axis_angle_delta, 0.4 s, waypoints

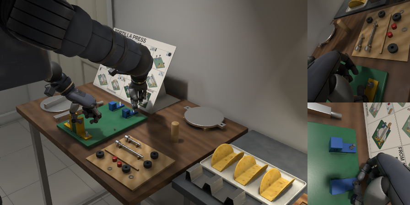R 528 132 38, -14 -23 -96, 45 85 -27, 3, tips 18 33 107, 19 58 108, 6 44 66, -10 42 59, -22 40 54. L 288 87 76, 0 0 -100, -79 61 0, 13, tips 18 -27 106, 18 -67 107, 6 -43 74, -10 -40 66, -21 -39 59. Base. Camera -164 -884 699, 55 70 -46, 79 -61 0

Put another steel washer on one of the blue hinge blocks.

right position: 0.0 0.0 -0.2; gripper: 0.0; thumb: 0.0 0.4 -0.2; index: 0.1 -0.3 -0.2; middle: 0.0 0.0 0.0; ring: 0.0 0.0 0.0; little: 0.1 0.0 0.0
left position: 0.0 -0.1 0.0; gripper: 1.4; thumb: 0.0 0.0 0.1; index: 0.0 0.0 0.0; middle: 0.0 0.0 0.0; ring: 0.0 0.0 -0.1; little: 0.0 0.0 0.0
